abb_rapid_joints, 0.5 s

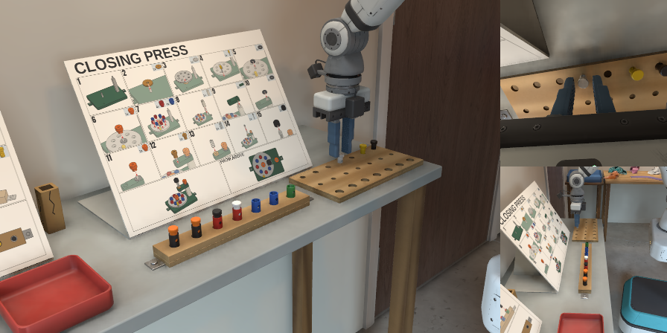R joints -17 30 105 0 45 8, 562 150 34, 1 0 -100, 14 -99 0, 24. Torso joints 398. Camera -276 777 424, 83 -42 -38, -46 -89 -3
MoveAbsJ [-16.6,29.9,104.7,0.0,45.0,8.3], vmax, fine, tool0;
g_MoveTo 23.6;
Set_torso [398.3];

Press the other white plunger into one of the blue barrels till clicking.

MoveAbsJ [-16.6,30.2,104.9,0.0,44.5,8.3], vmax, fine, tool0;
g_MoveTo 0.0;
